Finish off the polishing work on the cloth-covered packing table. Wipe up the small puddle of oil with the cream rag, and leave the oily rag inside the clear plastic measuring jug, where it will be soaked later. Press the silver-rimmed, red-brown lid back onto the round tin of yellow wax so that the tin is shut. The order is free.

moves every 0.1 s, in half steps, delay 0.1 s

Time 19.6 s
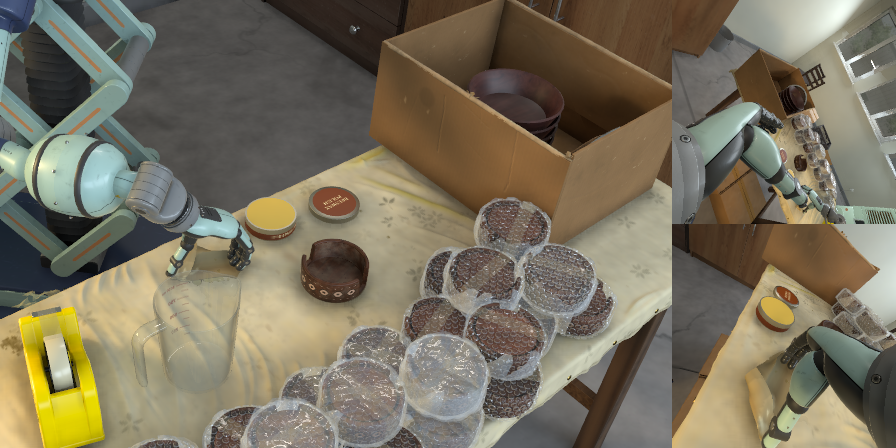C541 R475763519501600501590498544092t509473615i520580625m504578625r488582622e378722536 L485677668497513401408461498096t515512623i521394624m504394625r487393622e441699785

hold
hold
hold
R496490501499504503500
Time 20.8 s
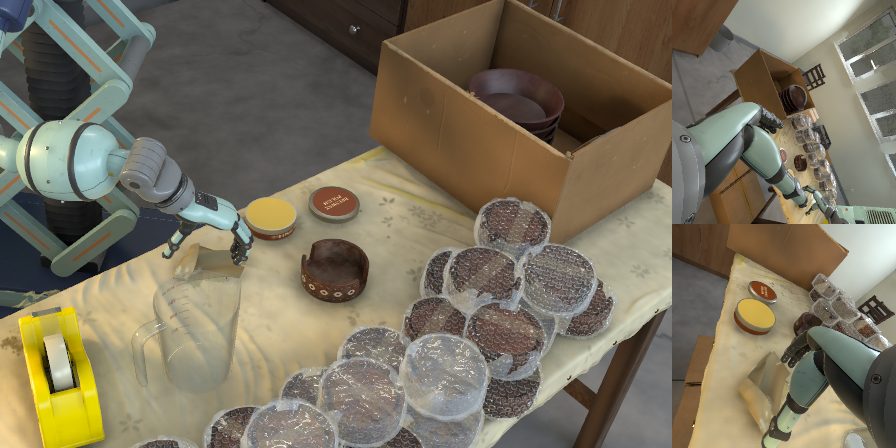C541 R475757518501600500598499519094t509473615i520581625m504582626r488582622e373721536 L485677667497513401408461498096t515512623i521394624m504394625r487393622e441699785

hold
hold
Rt500501501i501490501m500490500r500490500
Rt501511505i501490500
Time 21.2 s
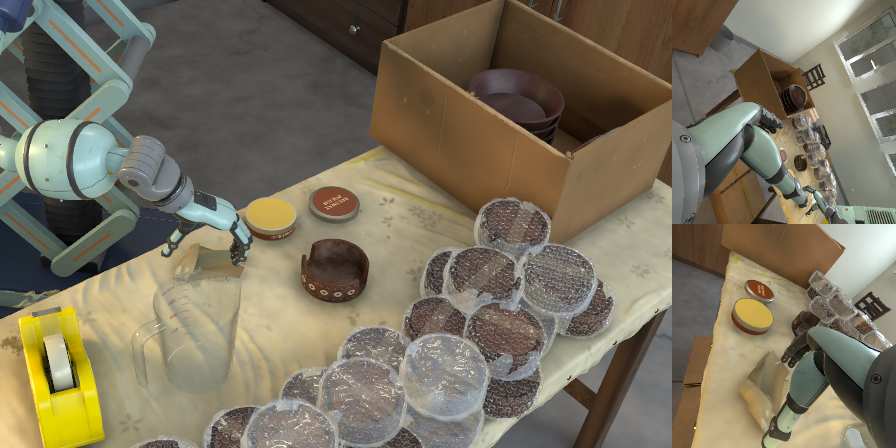C541 R475756518501600500599499517094t509473615i520581625m504581626r488582622e372721536 L485677667497513401408461498096t515512623i521394624m504394625r487393622e441699785

Rt502519508
Rt503522507
Rt505531507
Rt505532504
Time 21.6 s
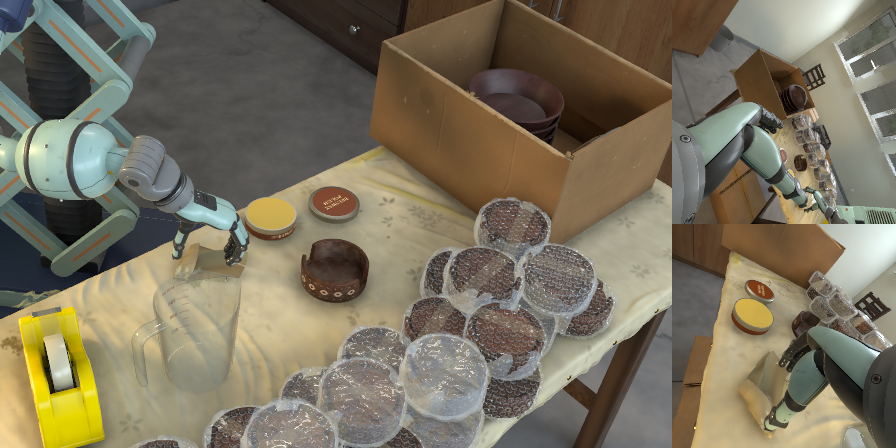C541 R475756518501600500599499517065t512493623i521571625m504572626r488572622e372721536 L485677667497513401408461498096t515512623i521394624m504394625r487393622e441699785

Rt504529501
Rt503521498
hold
Rt501505499
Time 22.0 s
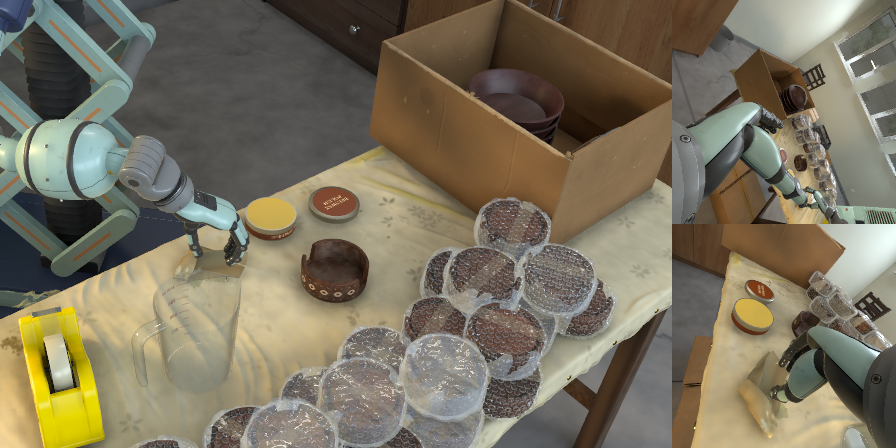C541 R475756518501600500599499517031t517526625i521571625m504572626r488572622e372721536 L485677667497513401408461498096t515512623i521394624m504394625r487393622e441699785

hold
hold
R498508501
R498518501
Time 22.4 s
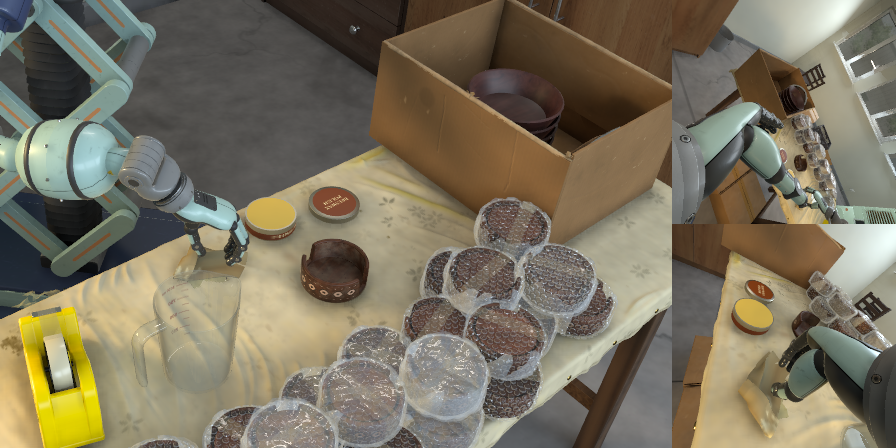C541 R475756518501600500599499517028t517529625i521571625m504572626r488572622e372721536 L485677667497513401408461498096t515512623i521394624m504394625r487393622e441699785

R499524503
R499524503
R498522501
R497518499
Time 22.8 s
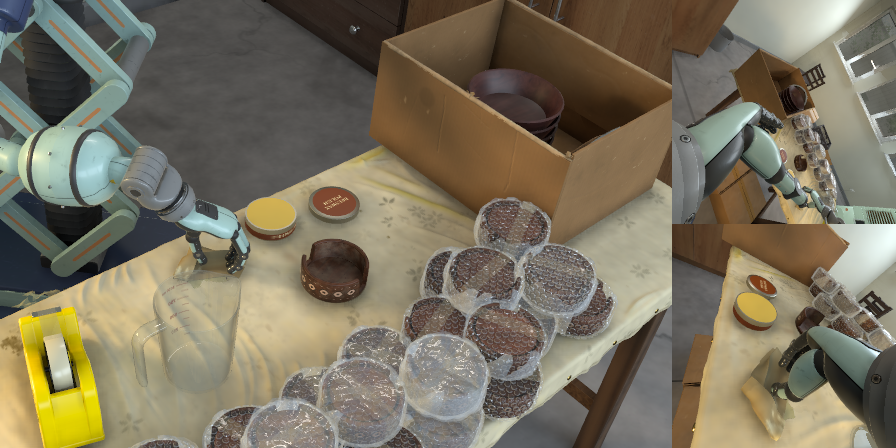C541 R475762518501600500599499517028t517529625i521571625m504572626r488572622e373723537 L485677667497513401408461497096t515512623i521394624m504394625r487393622e441699785

R496510501
hold
hold
Rt499490500
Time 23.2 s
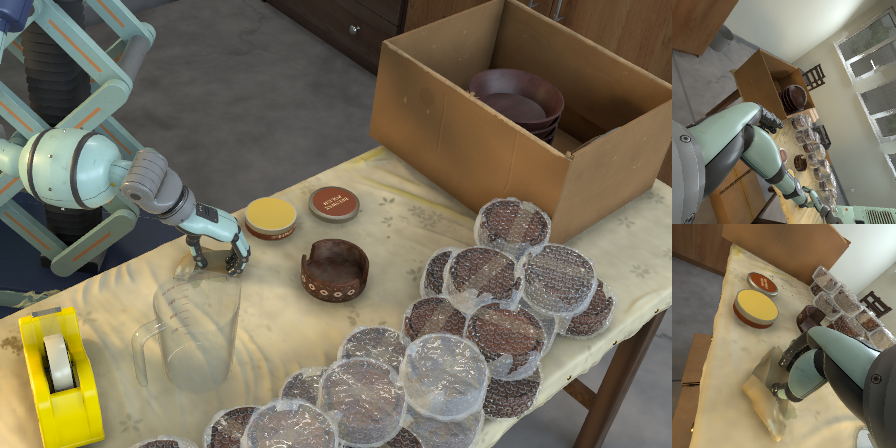C541 R476763518501600500599499517029t517528625i521571625m504571626r488572622e373723538 L485677668497513401408461498096t515512623i521394624m504394625r487393622e441699785

Rt496475499
Rt495469500
Rt495470499
R494506500t496476498
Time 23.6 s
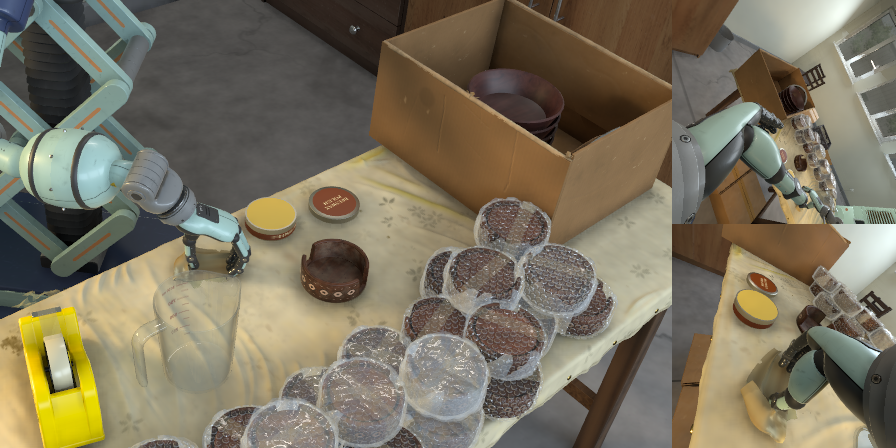C541 R476763518501600500599499517048t514509625i521571625m504571625r488572622e373723538 L485677668497513401408461498096t515512623i521394624m504394625r487393622e441699785

Rt497479496
Rt498484495
hold
hold
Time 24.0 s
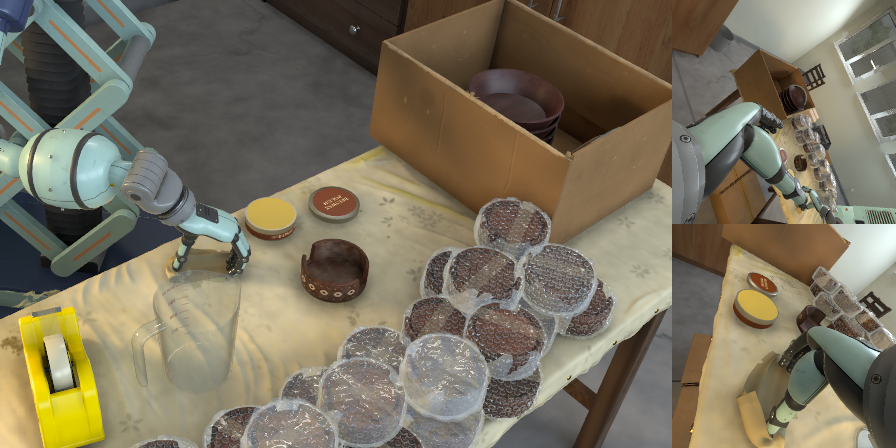C541 R476763518501600500598499517074t510483621i521572625m504571625r488572622e373723538 L485677668497513401408461498096t515512623i521394624m504394625r487393622e441699785

hold
hold
Ri500509500m500508500r500509500
Ri499517500m500514501r500517501
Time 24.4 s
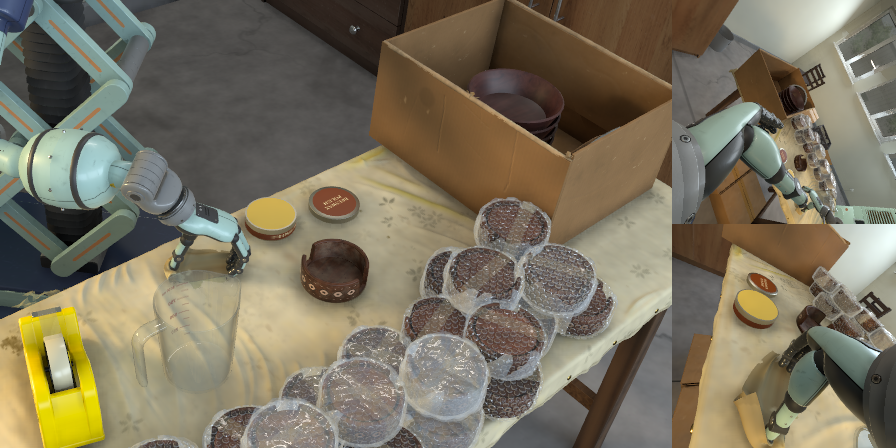C541 R476763518502600500598498517077t510480619i521572625m504571625r488572622e373723538 L485677668497513401408461498096t515512623i521394624m504394625r487393622e441699785

Ri499514501m500517503r501517501
Ri499509501m500517502r500517499
Ri500505501m500517501r500515499
Ri500504501m500517501r499512499
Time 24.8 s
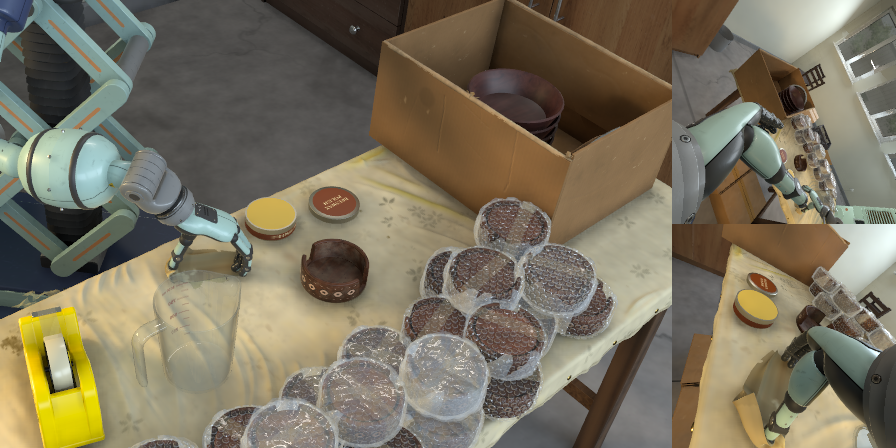C541 R475763518502600500599498517089t510480619i520586626m504582626r488593622e373723538 L485677668497513401408461498096t515512623i521394624m504394625r487393622e441699785

Ri500505501m500517500
Ri500505500m500515499
Ri500506499r500501500
Ri500507499
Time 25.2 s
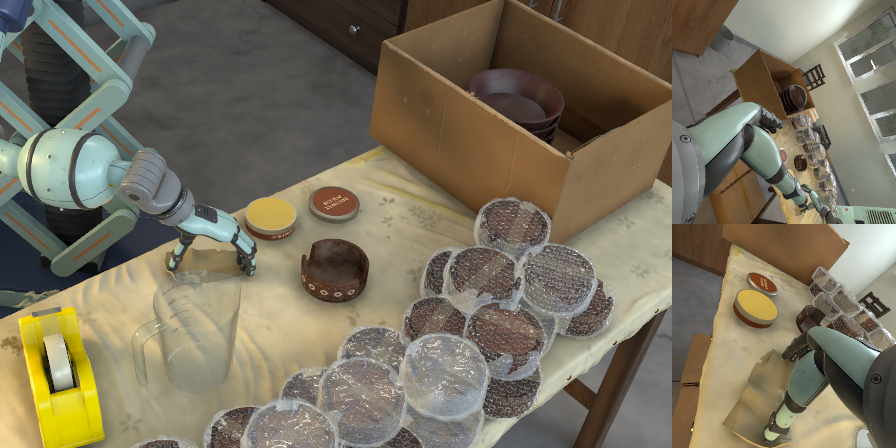C541 R475763518502600500599498517096t510480619i520591627m504597626r487602622e373723538 L485677668497513401408461498096t515512623i521394624m504394625r487393622e441699785

hold
hold
Ri500504499
R496502501i500504499
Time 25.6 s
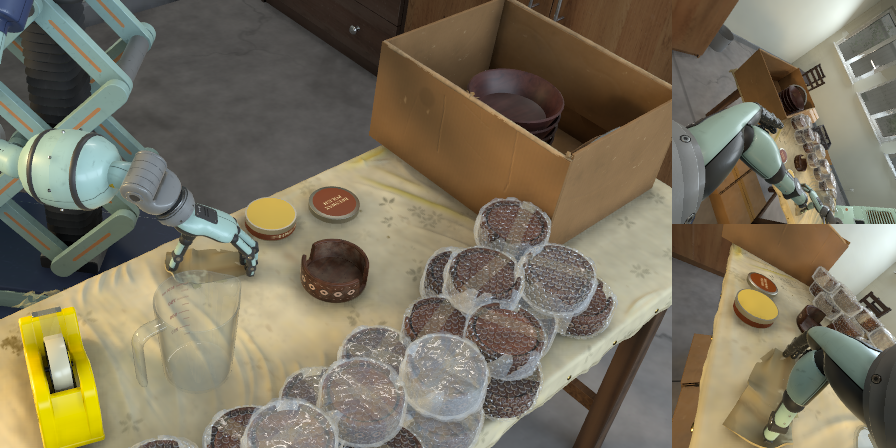C541 R476763518502600500599498517096t510480619i520596626m504602625r487603622e373724538 L485677668497513401408461498096t515512623i521394624m504394625r487393622e441699785

R496496500
R492488497
R486488491
R479492485i500501500
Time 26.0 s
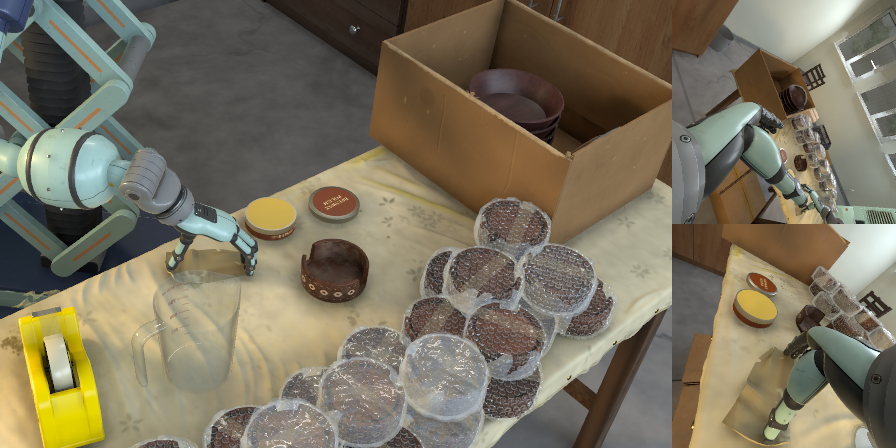C541 R475762518501600500599499517096t510480619i520599625m504602625r487603622e373723537 L485677667497513401408461498096t515512623i521394624m504394625r487393622e441699785

R474494484
R473494487
R473492496i500501500
R469490504i500502500
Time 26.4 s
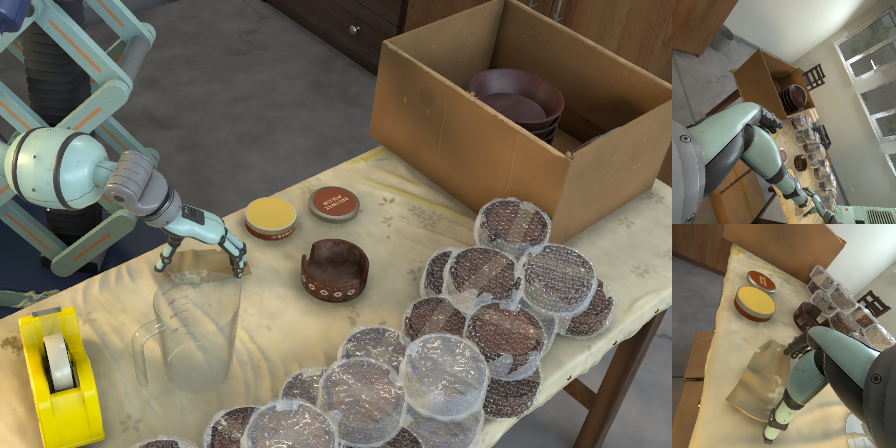C541 R470761514501600500599499517096t510480619i521600625m504602625r487603622e369722537 L485677667497513401408461498096t515512623i521394624m504394625r487393622e441699785

R470488510
R473486513
R482490509
hold
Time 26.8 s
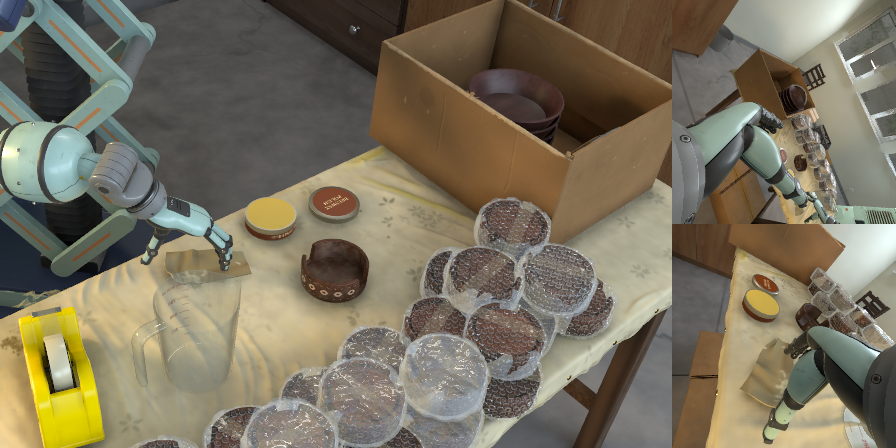C541 R465758516501600500599499517096t510480619i521602625m504602625r487603622e364723539 L485677667497513401408461498096t515512623i521394624m504394625r487393622e441699785

hold
hold
hold
Ri501504498m500495500r500495500
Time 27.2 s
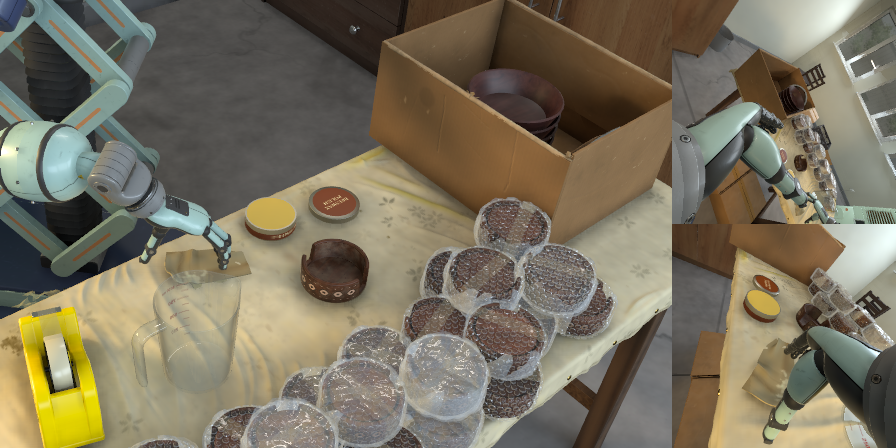C541 R464758517501600500599499517096t510480619i521602625m504602625r487603622e363723539 L485677667497513401408461497096t515512623i521394624m504394625r487393622e441699785

Rt501510504i501497501m500483500r500484502
Rt503516505i501492502r500482502
Rt504524506i501493502m500485500r500483501
Rt504522503i500494501m500487500r500487499
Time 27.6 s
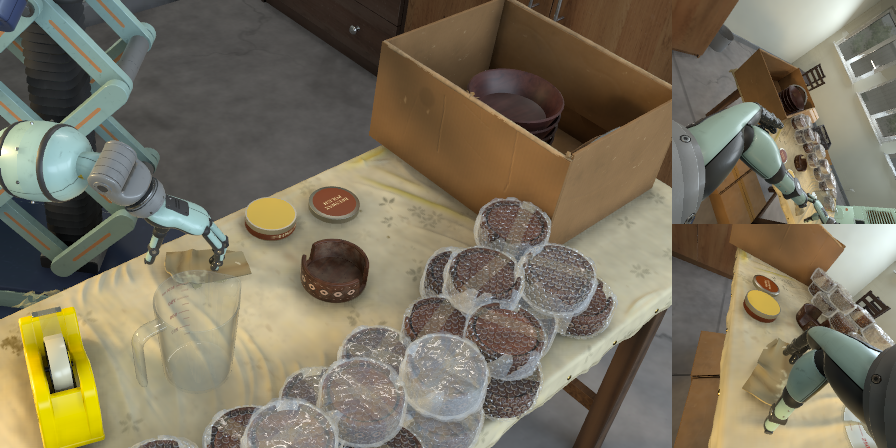C541 R464758517501600500599499517087t511491623i522597627m504587625r487587624e364722539 L485677667497513401408461498096t515512623i521394624m504394625r487393622e441699785

Rt503520501i500495500m500489500r500491498
Rt503517499i500496500
Ri500494500
Ri500492500
